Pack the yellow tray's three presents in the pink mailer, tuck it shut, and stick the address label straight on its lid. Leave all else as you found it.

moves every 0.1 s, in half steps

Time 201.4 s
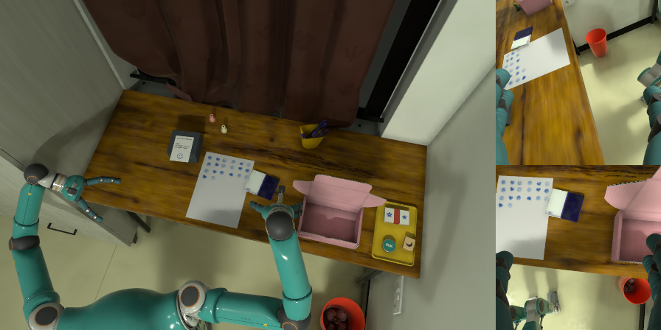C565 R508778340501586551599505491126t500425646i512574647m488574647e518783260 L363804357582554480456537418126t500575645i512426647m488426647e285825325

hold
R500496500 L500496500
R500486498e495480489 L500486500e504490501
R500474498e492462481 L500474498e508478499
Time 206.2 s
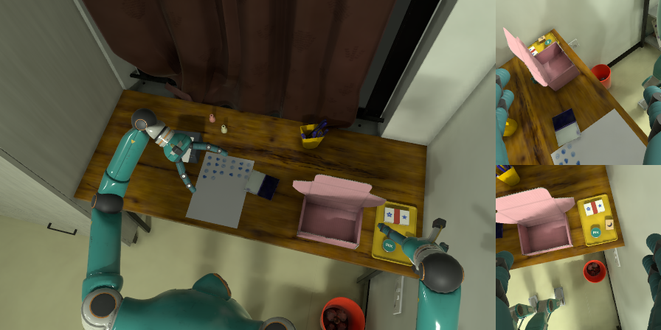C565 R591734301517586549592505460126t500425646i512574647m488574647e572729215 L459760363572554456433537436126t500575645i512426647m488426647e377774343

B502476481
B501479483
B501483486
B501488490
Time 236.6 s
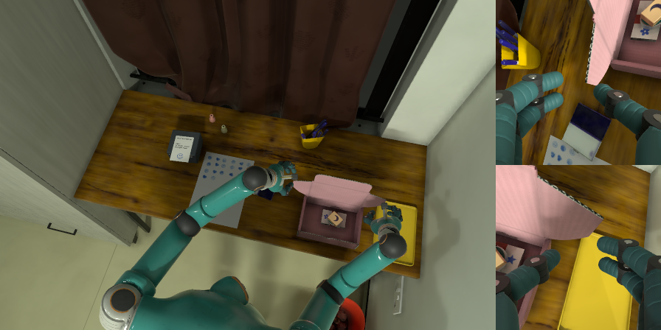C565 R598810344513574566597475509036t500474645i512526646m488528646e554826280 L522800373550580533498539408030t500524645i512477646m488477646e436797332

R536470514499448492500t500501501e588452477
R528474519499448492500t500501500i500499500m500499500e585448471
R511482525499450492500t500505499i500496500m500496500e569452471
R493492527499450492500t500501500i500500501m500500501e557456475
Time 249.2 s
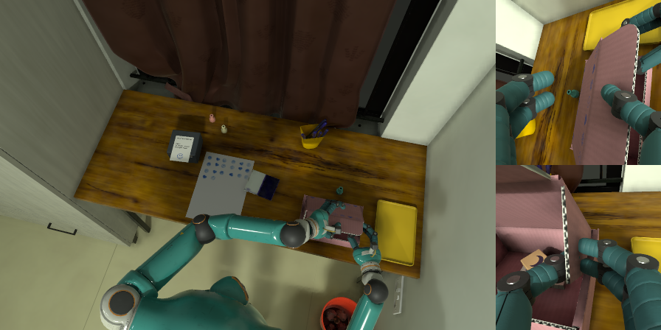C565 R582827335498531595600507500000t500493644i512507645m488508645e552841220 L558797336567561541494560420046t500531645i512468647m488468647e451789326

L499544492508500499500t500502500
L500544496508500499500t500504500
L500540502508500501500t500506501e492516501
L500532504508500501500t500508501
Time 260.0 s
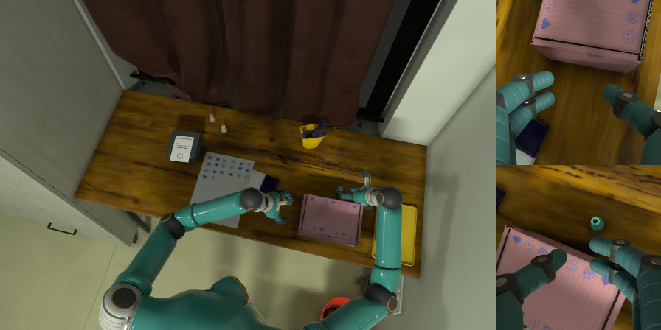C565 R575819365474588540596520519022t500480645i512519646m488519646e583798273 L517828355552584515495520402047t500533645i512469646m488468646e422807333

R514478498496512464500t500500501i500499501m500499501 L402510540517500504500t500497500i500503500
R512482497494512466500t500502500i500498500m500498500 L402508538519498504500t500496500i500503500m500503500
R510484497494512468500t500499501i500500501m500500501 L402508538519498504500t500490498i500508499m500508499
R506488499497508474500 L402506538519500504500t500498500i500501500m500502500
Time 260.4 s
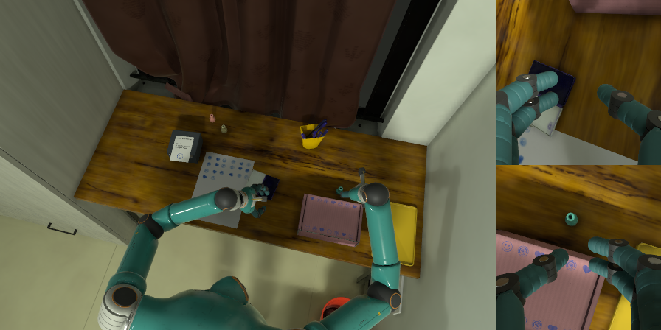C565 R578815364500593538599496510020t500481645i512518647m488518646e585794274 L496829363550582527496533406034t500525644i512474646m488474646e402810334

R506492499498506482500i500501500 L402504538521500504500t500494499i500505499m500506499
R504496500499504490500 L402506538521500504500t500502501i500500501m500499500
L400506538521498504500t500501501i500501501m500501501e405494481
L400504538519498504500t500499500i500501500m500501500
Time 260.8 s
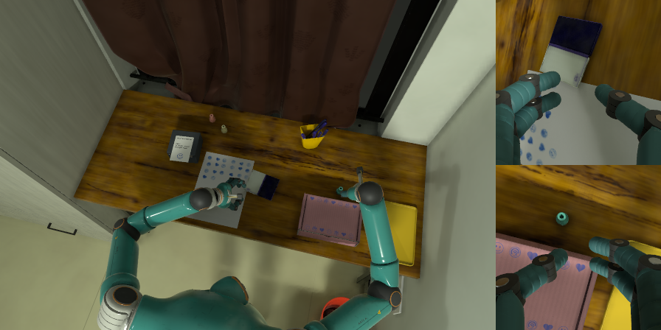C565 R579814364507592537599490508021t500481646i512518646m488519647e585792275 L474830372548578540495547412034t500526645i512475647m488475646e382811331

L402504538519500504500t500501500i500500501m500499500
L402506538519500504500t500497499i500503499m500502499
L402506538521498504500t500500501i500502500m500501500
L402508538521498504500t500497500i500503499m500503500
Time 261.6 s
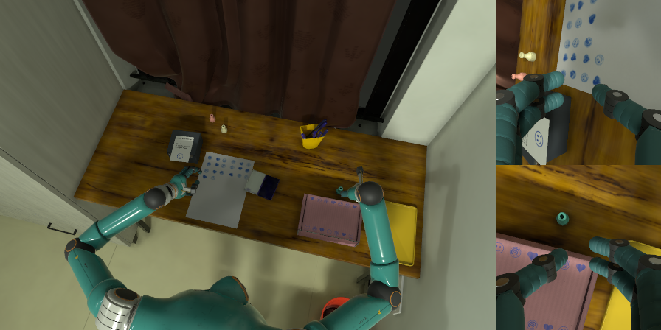C565 R579815364506593537599490508021t500481646i512519646m488519647e585792275 L432832389544565561494570429028t500523645i512478646m488478646e347805313

L402508538523500503500t500501500
L406506538523500503500
L411504533519498504500
L433502526512498503500
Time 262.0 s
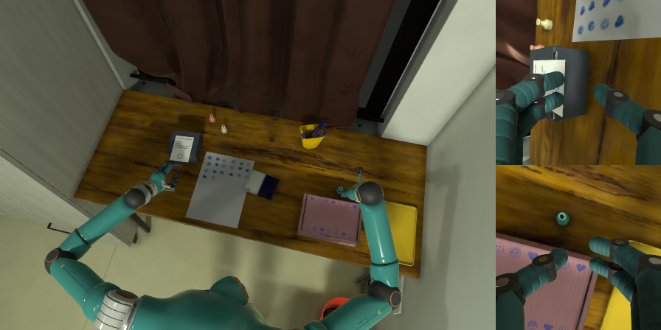C565 R579814364506593537599490508021t500481646i512519646m488519647e585792275 L412833397542557570492580440028t500523645i512478647m488478646e336799303

L458502517508500501500i500499500
L481502506
L494502503
hold
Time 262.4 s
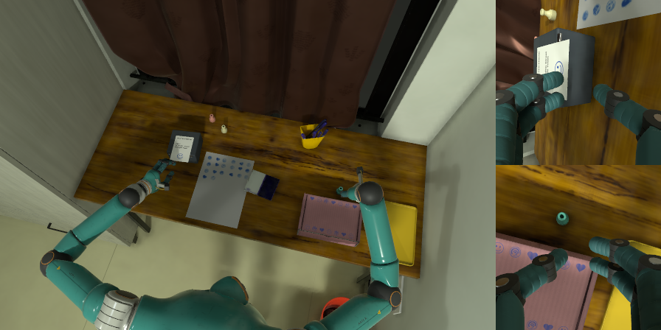C565 R579815364506593537599490508021t500481646i512519646m488519647e585792275 L408833399543555572491581442028t500523645i512478647m488478646e334797301

hold
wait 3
L502500498
hold
hold
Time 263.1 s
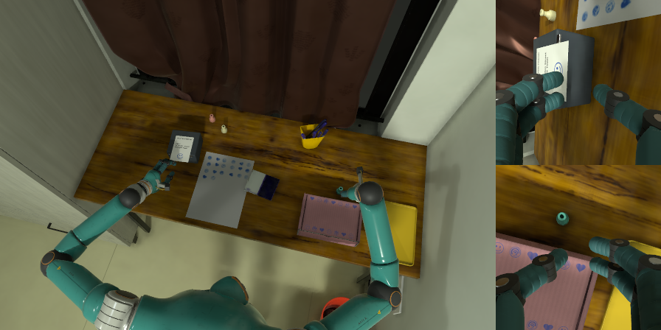C565 R579815364506593537599490508021t500481646i512519646m488519647e585792275 L408833399543555572491581442028t500523645i512478647m488478646e334797301

hold
L505504509t500499500i500502500m500501500
L511506521t500497499i500503499m500503499
L516508532t500500501i500501500m500501500
L519510536t500497499i500503499m500503499
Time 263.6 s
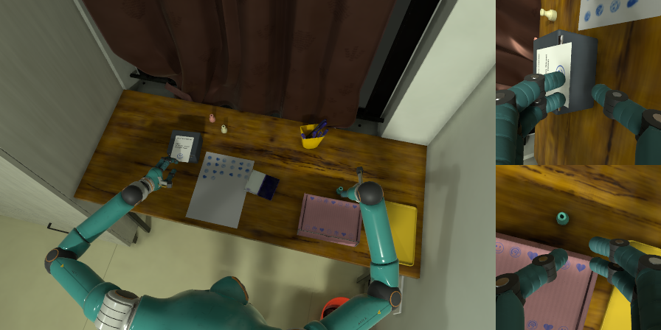C565 R579815364507593537599490508021t500481646i512519646m488519647e585792275 L410834403543555572491581442025t500522645i512479646m488480646e337799304

L518508532t500501500i500500501m500499500
L515504524t500497500i500503500m500502500
L510502519t500499501m500501501
L508502513t500499500i500502499m500501500
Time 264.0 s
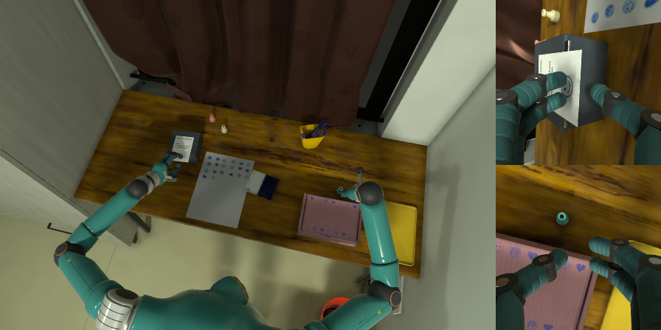C565 R579815364507593537599490508021t500481646i512519646m488519647e585792275 L414836408543555572491581442022t500520645i512481647m488481646e341801309

L503502508t500497499i500504499m500503499
Lt500499500i500501500m500501500
Lt500497500i500502500m500502500
Lt500499501i500502501m500501501
Lt500497501i500504501m500504501
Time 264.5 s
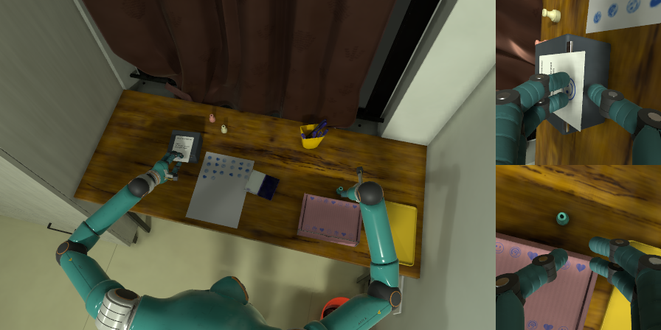C565 R579815364506593537599490508021t500481646i512519646m488519647e585792275 L414836409543555572491581442017t500518645i512484646m488483646e342802310

Lt500496500i500504500
Lt500495500i500505500m500505500
Lt500495500i500506500m500501500
Lt500495500
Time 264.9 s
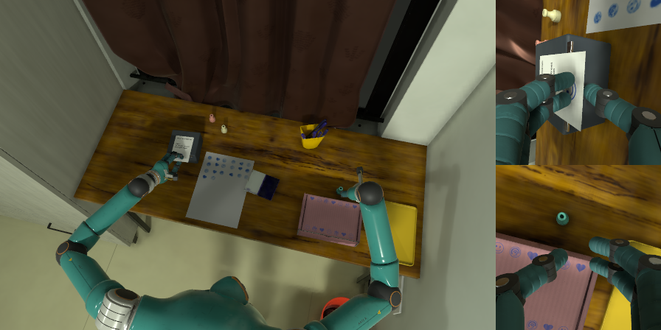C565 R579815364506593537599490508021t500481646i512519646m488519647e585792275 L414836409543555572491581442009t500513645i512489647m488486647e342802310

Lt500495500i500505500m500500499
Lt500495500i500501499
Lt500495500i500501499
Lt500498499i500504498m500503499
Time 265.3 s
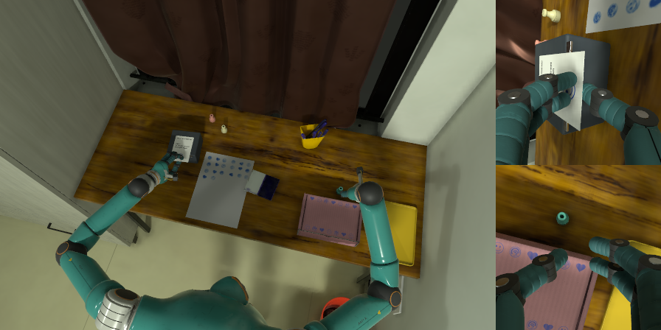C565 R579815364506593537599490508021t500481646i512519646m488519647e585792275 L414836409543555572491581442004t500509646i512490647m488485647e342802310

Lt500497498i500506498m500505499
hold
Lt500496498
hold
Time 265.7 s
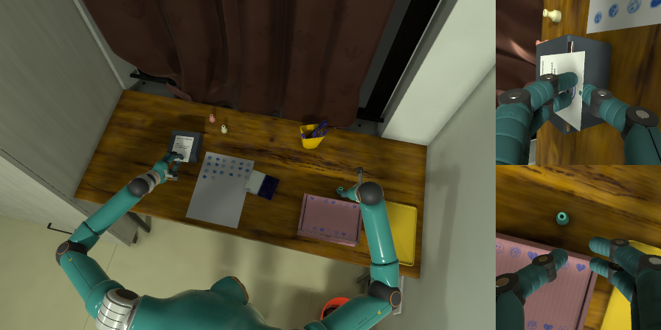C565 R579815364506593537599490508021t500481646i512519646m488519647e585792275 L414836409543555572492581443003t500508645i512491647m488486647e342802310

hold
L500490500
L502474500
L504446498
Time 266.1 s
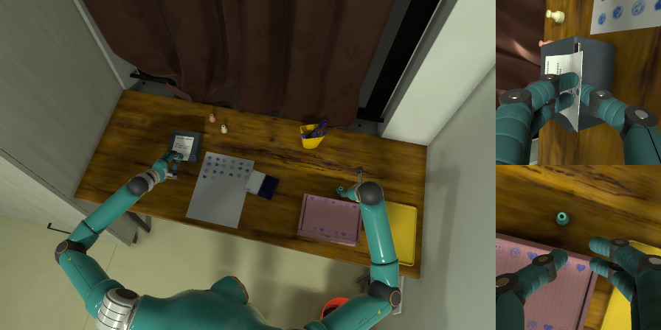C565 R579815364506593537599490508021t500481646i512519646m488519647e585792275 L414832410542555572491581442000t500507645i512492647m488488646e342800310

L513422492t500498499m500502499
L538420481t500499500i500502500
L565436470500502500500
L586460461m500501500e530506531
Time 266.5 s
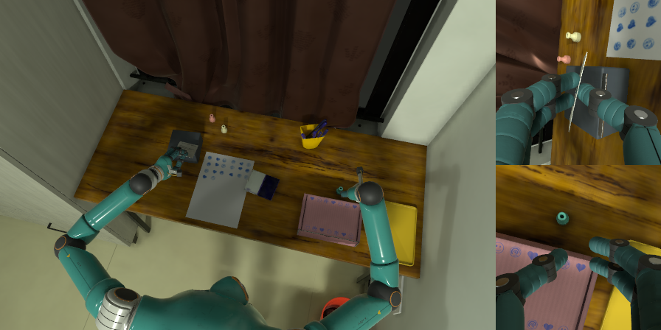C565 R579815364507593537599490508021t500481646i512519646m488519647e585792275 L424817405543555571491581442000t500507645i512493647m488489646e343796314

L594476458
L597488456i500503499
L599494454500502500500
L599498454m500502499
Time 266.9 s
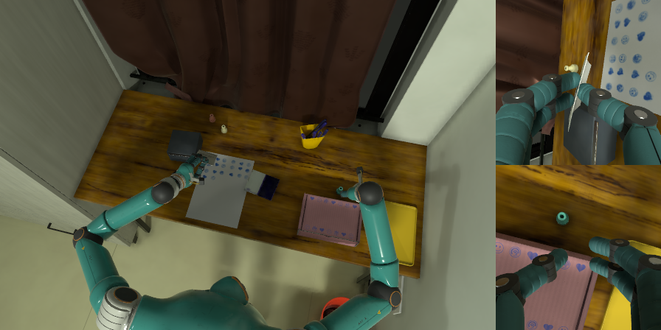C565 R579815364507593537599490508021t500481646i512519646m488519647e585792275 L446815395544555571490581443000t500507645i512494647m488489646e354802321

L599500454
L599502456
L599500456500502500500
L599500454e584518528
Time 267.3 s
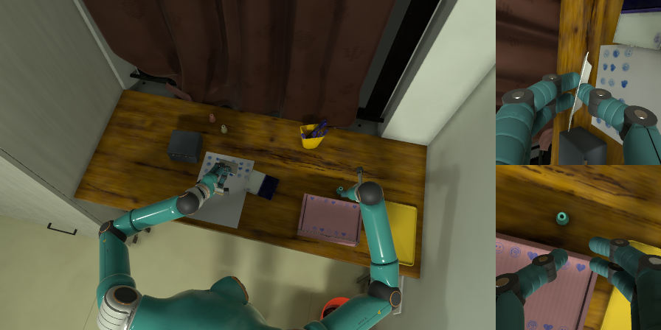C565 R579815364507593537599490508021t500481646i512519646m488519647e585792275 L467815385544555571490581443000t500507645i512494647m488489646e371809328

L599502454e588514525
L597502454500502500500
L597502454
L599498454
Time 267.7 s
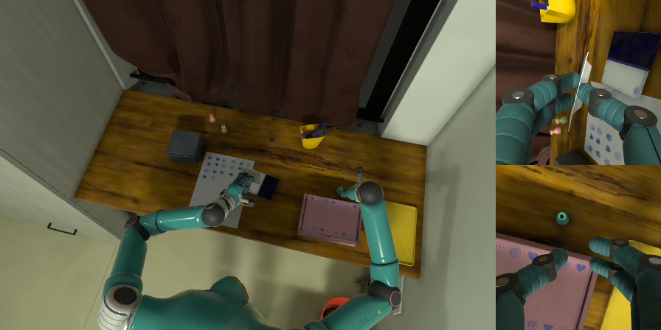C565 R579815364507593537599490508021t500481646i512519646m488519647e585792275 L488815375545555570489581443000t500507645i512494647m488489646e391812332

L599498454500502498500
L599496454e595494502
L597496454500502500500
L599494454
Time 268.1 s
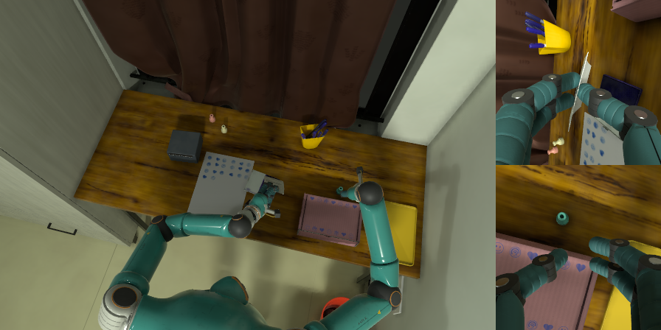C565 R579815364507593537599490508021t500481646i512519646m488519647e585792275 L510814365546555570489581443000t500507645i512494647m488489646e412811332

L599494454500502500500
L599492456e595480482
L597494456498502500500e590474479
L597494456e589472471
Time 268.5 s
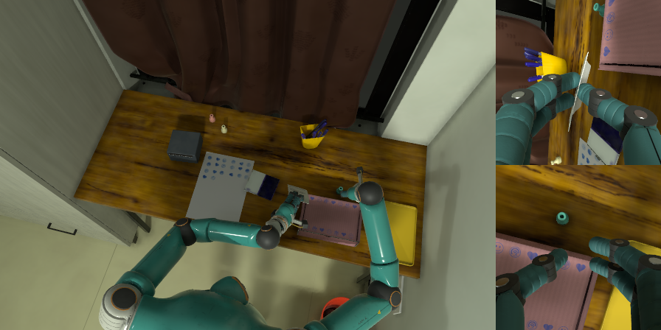C565 R579815364507593537599490508021t500481646i512519646m488519647e585792275 L531813355546556569488581443000t500507645i512494647m488489646e433807328

L599492454500502500500e588470463
L599494452t500498499m500502499e585470457
L595498454m500503499e581470454
L580516460500502498500e563480454
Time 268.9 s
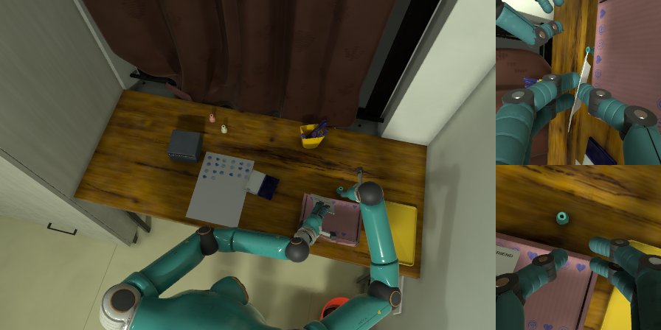C565 R579815364506593537599490508021t500481646i512519646m488519647e585792275 L552812345546556569488581443000t500507645i512494647m488490646e452800319

R498500500 L560534466500504498500i500503498
R484506498 L530542478m500502500
R467514496 L506546485
R453516494 L497542488500500500500i500503499
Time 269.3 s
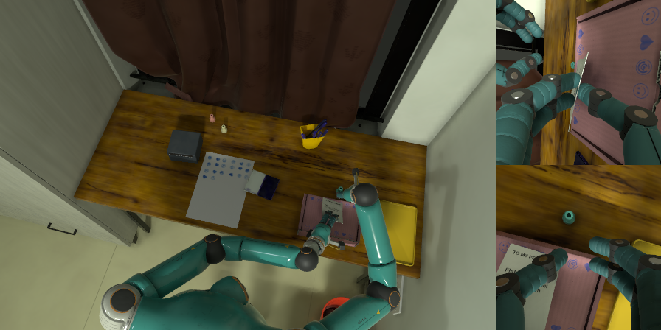C565 R574816363507593537599490508021t500481646i512519646m488519647e584794275 L557821341548555568487581443000t500507645i512494646m488490646e457802312

R445520493 L497536488
R448524490500502500500 L496530486t500499500i500502500
R456526489 L496524486
R471528490 L499518490
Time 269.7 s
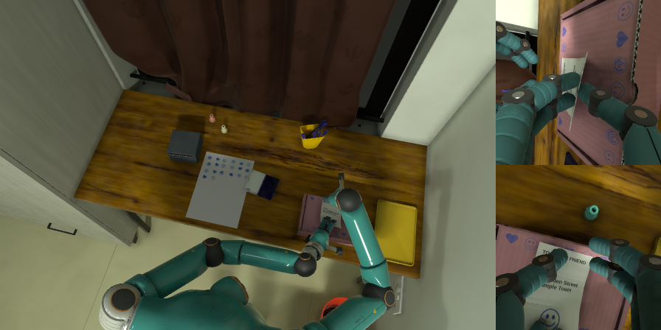C565 R564821361507592538599489507021t500481646i512519646m488519647e582798275 L557827338548555568487581443000t500507645i512494647m488490646e456805311

R482530488 L499514494
R490526487 L500508496
R497520490
R500512496 L500500500
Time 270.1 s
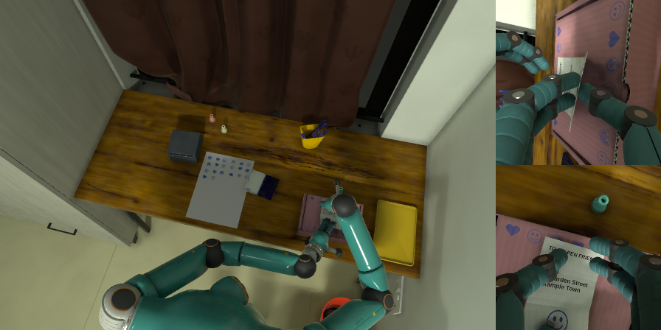C565 R562826359507592537599490507021t500481646i512519646m488519647e582802273 L557829337548555568487581443000t500507645i512494647m488490646e456806310

hold
hold
hold
R500502500 L502500500500498500500
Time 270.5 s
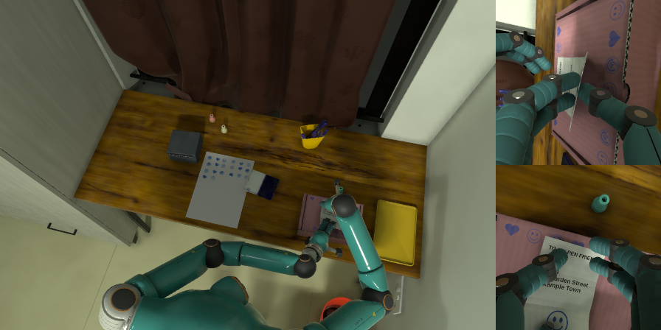C565 R562827359507592537599490507021t500481646i512519646m488519647e582802272 L557829337547555568487581443000t500507645i512494647m488490646e456806310

R496504500 L504500500500492500500
R494508501 L506500497500492500500
R494508501
R496510502 L500500500500498500500
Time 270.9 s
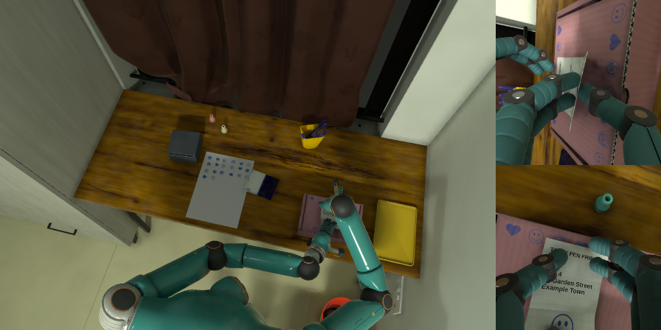C565 R561828359507592537599490507021t500481646i512519646m488519647e581803273 L557829337544555570490581443000t500507645i512494647m488490646e458805308

R498510502
R500512500
R500512500
R500512500
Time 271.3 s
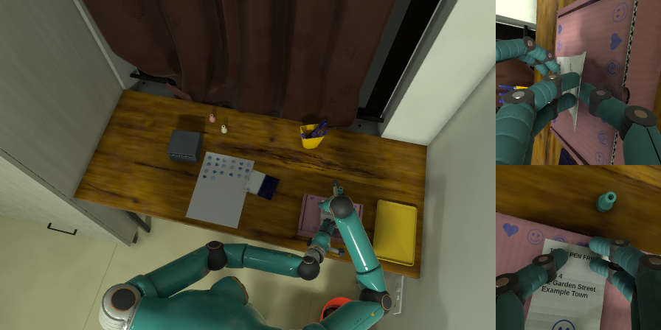C565 R561830359507592537599490507020t500481645i512519646m488519647e581804272 L557829337544555571490581443000t500508645i512494647m488491646e458805308

R500512500
R500500500t500499500
hold
hold
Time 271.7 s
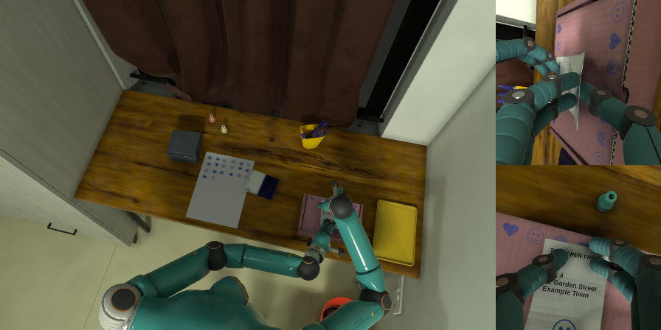C565 R561831359507593537599490507021t500481645i512519646m488519647e581804272 L557829337544555571490581442000t500508646i512494647m488491646e458805308

hold
hold
hold
Rt500499501
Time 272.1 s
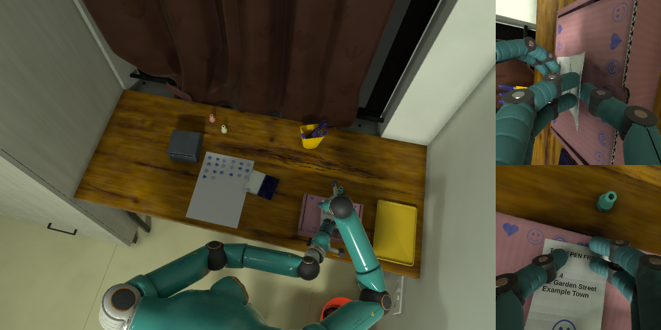C565 R561831359507592537599490507021t500481645i512519646m488518647e581804272 L557829337544555571490581442000t500508646i512494647m488491646e458805308

L498500500500502500500
L494500501500506500500
Rt500498500 L494500503500508500500
Rt500499500 L494500503500506500500
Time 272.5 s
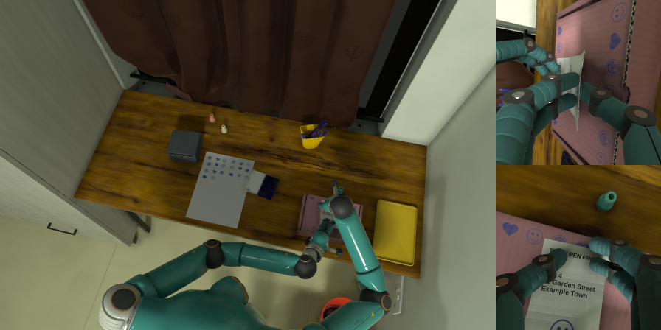C565 R561830359507592537599490507021t500480646i512519646m488519647e581804272 L557829337547555569488581443000t500508646i512494647m488491646e457806309

hold
hold
hold
R500510500
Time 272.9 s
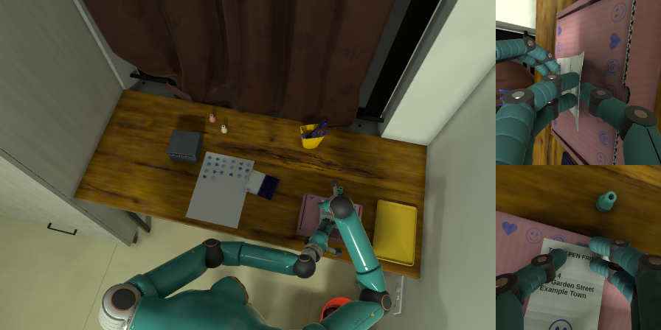C565 R561830359507592538599490507022t500480646i512519646m488519647e581804272 L556829337547555568488581443000t500508646i512493647m488491646e456807310

R500518500
R500524500
R502526500 Lm500499500
R502528500 Lt500499500i500501500m500499500
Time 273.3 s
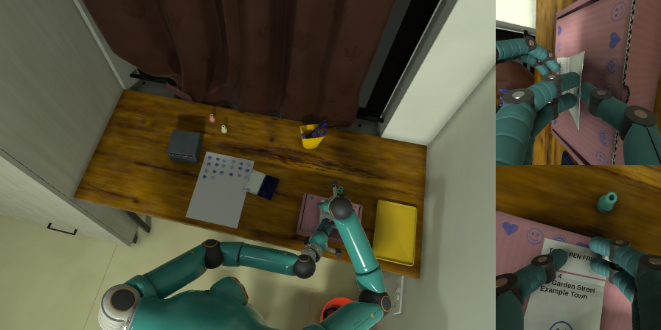C565 R561831359507592539599490507021t500481645i512519646m488519646e581805272 L556829337547555569488581443000t500508646i512493647m488491646e456807310

Rt500500501 Lt500501500i500499500
Rt500501500i500498500m500499500 Lt500502500i500498500m500498500
Rt500504499i500496499m500496499 Lt500504500i500496500m500497500
Rt500507498i500494498m500494499 Lt500505500i500495500m500495500
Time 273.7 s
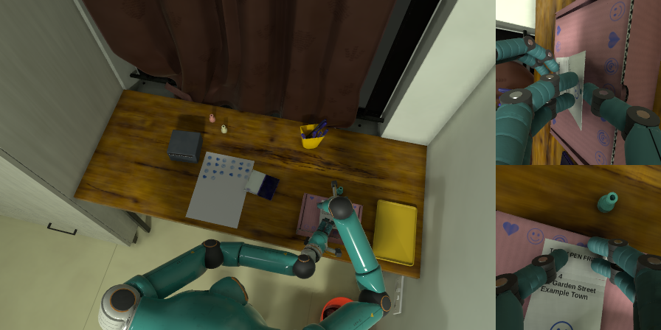C565 R561831359507592539599490507019t500482644i512516646m488520645e581805272 L556829337547555568488581443004t500511646i512491647m488489646e456807310

Rt500508498i500494498m500493499 Lt500508499i500492499m500494500
R502524500496500500500m500493499 Lt500507499m500497501
Ri500498500 Lt500505499i500496500
Rt500499501i500501501m500497502 Lt500503499m500500501
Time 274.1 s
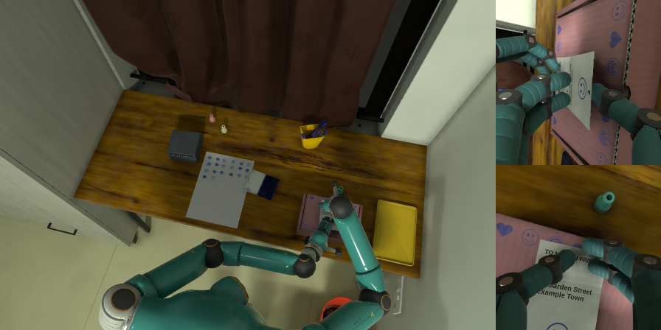C565 R562831360508592538599488507008t500489642i512512645m488517643e581804272 L556829338547555569488581443017t500519646i512485647m488485647e456807310

Rt500497501i500503501m500498502 L500498498498502500500t500501499
Rt500495502i500504501m500499502 L500496500490502503500
Rt500495502m500500502 L502494500480500504500t500499500
Rt500494502 L502494502475500507500t500498500
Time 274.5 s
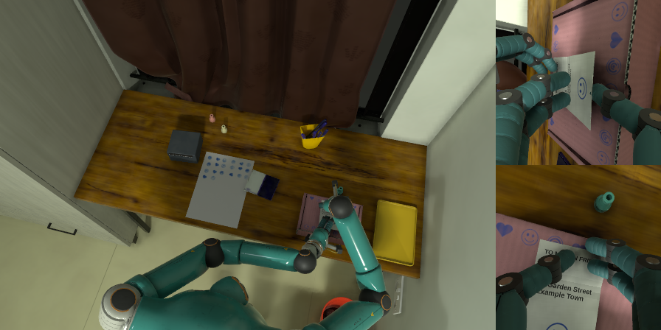C565 R562831360508592538599488507011t500488643i512515646m488516644e581804272 L556829338546562563486575436018t500519645i512484647m488485647e456806310

Ri500502500m500501502 L500496500473500507500t500498500e509474509
L499496492476500505500t500498500
Rt500494502 L494496487482500504500e501482512
L494498483484502504500
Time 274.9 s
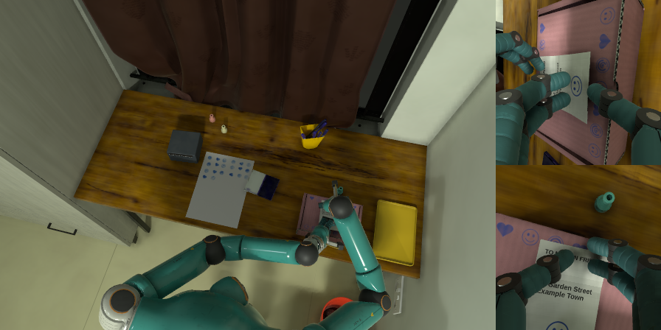C565 R562831360508592538599488507013t500487643i512517646m488517644e581804272 L555828335544573552483564425016t500517645i512484647m488485647e458802312

Rt500495502 L492498483490504503500
Rt500496502i500499500m500500502 L488502471502510504500
Rt500497502m500499502 L485504460517516504500
L484504454525520505500
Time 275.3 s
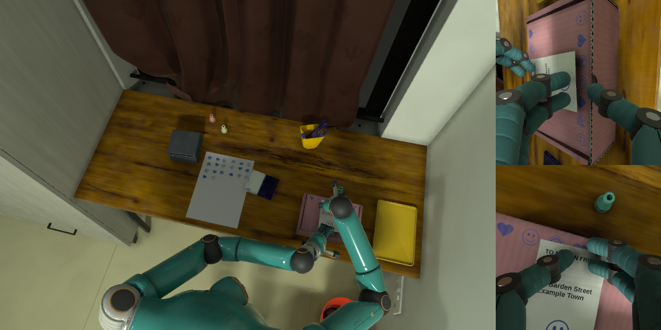C565 R562831360508592538599488507012t500487643i512516646m488517644e581804272 L552828328546572552474567430015t500517645i512484647m488485647e455804313

L486504453527520505500
Rt500496502m500500502 L487504461523518503500
Rt500495502i500501501 L490504471516514502500
L496504484508508501500
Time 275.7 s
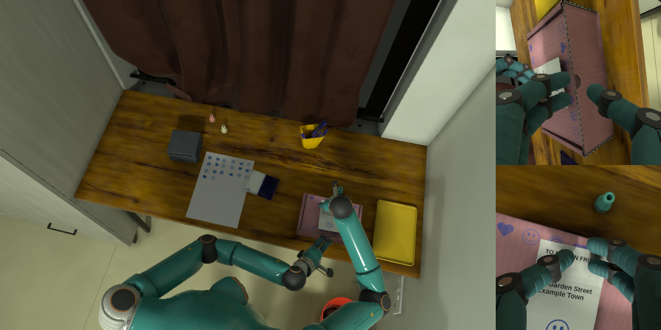C565 R562831360508592538599488507013t500487643i512517646m488517644e581804272 L550828320552564556465576445015t500517645i512484647m488485647e452807314

Rm500501502 L500502496
Rt500494502i500501500
hold
hold
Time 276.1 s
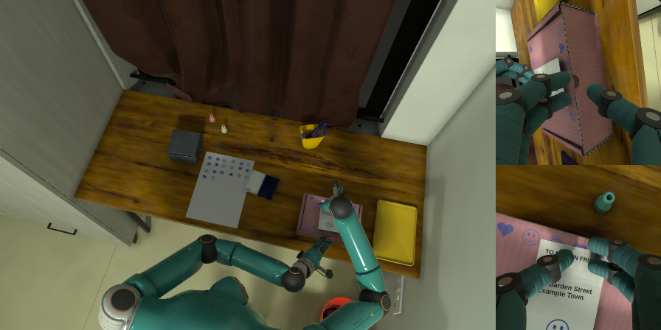C565 R562831360508592538599488507013t500487643i512517646m488517644e581804272 L550829320552564556465576445015t500517645i512484647m488485647e452807314

hold
hold
L502500504
hold
